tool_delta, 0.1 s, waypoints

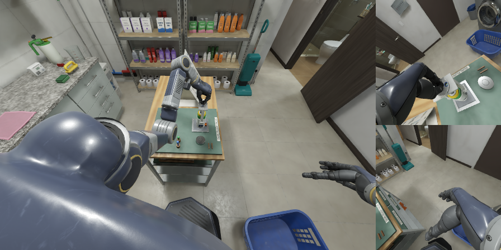R 427 428 131, -39 80 45, 90 23 37, 96, tips 15 -12 123, 21 106 124, 4 106 125, -13 107 122, -28 104 102. L 82 489 526, 1 100 0, -100 1 2, 0, tips 15 -43 123, 20 -50 125, 6 -47 123, -11 -43 56, -22 -42 51. Head 32 53. Camera 728, 0 80 60, 100 1 0

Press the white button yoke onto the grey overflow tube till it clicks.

R502502501500500500500 L498500503498500500501t503474488i499514494m498509494r500500500l501500500 E499500
